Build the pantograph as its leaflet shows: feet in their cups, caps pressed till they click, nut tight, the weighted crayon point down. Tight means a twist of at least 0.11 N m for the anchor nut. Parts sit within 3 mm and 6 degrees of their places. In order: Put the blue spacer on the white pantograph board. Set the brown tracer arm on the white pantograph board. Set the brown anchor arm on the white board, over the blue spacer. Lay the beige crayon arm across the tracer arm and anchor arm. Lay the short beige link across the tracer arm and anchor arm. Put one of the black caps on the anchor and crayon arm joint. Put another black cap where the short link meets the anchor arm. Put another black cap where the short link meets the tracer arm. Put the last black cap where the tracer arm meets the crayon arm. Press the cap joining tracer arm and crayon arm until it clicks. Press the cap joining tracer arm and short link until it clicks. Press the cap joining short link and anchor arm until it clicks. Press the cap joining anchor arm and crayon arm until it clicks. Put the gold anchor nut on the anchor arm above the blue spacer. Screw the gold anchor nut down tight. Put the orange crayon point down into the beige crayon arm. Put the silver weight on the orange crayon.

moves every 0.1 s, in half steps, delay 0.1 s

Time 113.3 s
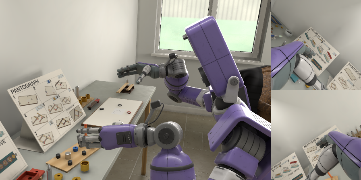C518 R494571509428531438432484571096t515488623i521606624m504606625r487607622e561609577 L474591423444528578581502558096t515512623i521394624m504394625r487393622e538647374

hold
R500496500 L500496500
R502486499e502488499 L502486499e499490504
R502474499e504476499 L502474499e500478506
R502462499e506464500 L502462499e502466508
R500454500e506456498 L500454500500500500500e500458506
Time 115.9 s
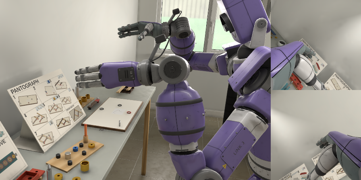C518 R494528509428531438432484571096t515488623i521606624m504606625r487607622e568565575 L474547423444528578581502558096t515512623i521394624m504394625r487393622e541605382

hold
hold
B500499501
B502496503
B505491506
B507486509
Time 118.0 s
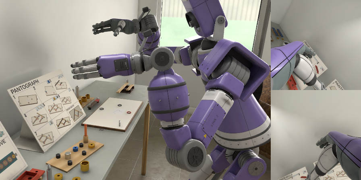C518 R464528533444531423417483554096t515488623i521606624m504606625r487607622e520565615 L465547445428528563566502575096t515512623i521394624m504394625r487393622e539605421

B515471519
B513475517
B511479514
B508483511
B506488508
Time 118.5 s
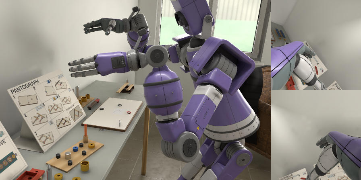C518 R456528538449531420414483548096t515488623i521606624m504606625r487607622e507565623 L461547450424528558561502579096t515512623i521394624m504394625r487393622e537605430

B504492505
hold
hold
hold
hold
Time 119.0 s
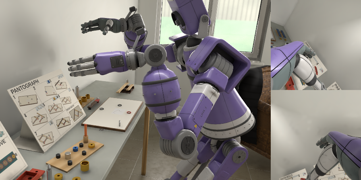C518 R454527539450531419413483547096t515488623i521606624m504606625r487607622e505565624 L461547451423528557560502580096t515512623i521394624m504394625r487393622e537605432

hold
hold
Rm500499500
Ri498500500m500485500r500492501
Ri496500500m500453485r500462496
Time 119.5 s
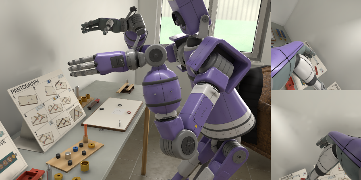C518 R454527539450531419413483547096t515488623i521606624m504605625r487606622e505565624 L461547451423528557560502580096t515512623i521394624m504394625r487393622e537605432

Ri495500500m501445465r502437471
Rm502459453r502447450
Ri498500500m502483465r503474454
Rr501496474
hold
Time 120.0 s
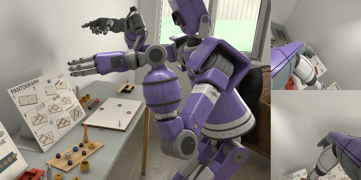C518 R454527539450531419413483547072t515488623i516605624m506544577r490539573e505565624 L461547451423528557560502580096t515512623i521394624m504394625r487393622e537605432

Rr500501496
Rm500500499
R501504497497498497500
R504508492496494493500
R506512485492490488500
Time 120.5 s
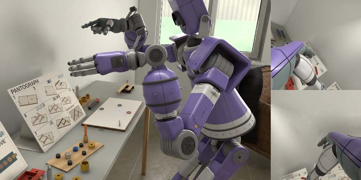C518 R455528538452531418412486546072t515488623i515606624m506543574r490540566e505565624 L461547451423528557560502580096t515512623i521394624m504394625r487393622e537605432

R510518480486486483500e505504503
R515524474480482479500e508508506
R518526471479480473500e506510504
R523526467474478466500e505512503
R529524465468474460500e508514504
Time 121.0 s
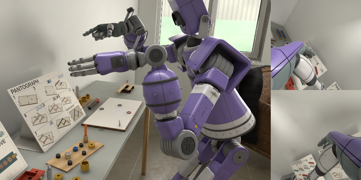C518 R459534531472523407406513531072t515488623i515606624m506543574r490540566e506567625 L461547451423528557560502580096t515512623i521394624m504394625r487393622e537605432

R535522465462472454500e513516506
R539520466459472446500e511518507
R542512467455472441500e512518504
R543504471450474432500e513520506
R543492477446474425500e515520508
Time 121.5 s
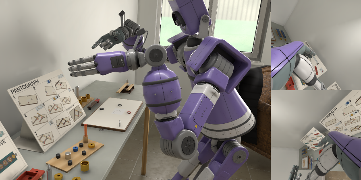C518 R471536522500490400422563494072t515488623i515606624m506543574r490540566e509572626 L461546451423528557560502580096t515512623i521394624m504394625r487393622e537605432

R538486488444474419500e516522510
R530474496440476414500e518522509
R519466506438478407500e520524508
R505460515435480399500e521522508
R488462527437480397500e521522508
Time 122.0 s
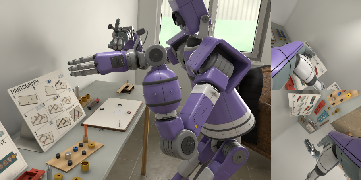C518 R477527522489441420493580441072t515488623i515606624m506543574r490540566e513578629 L461546451423528557560502580096t515512623i521394624m504394625r487393622e537605432

R470464537435482393500e521522508
R454472547434482387500e521524508
R440482553435484385500e523522507
R426500558434486383500e523522507
R417516561432488383500e523520507
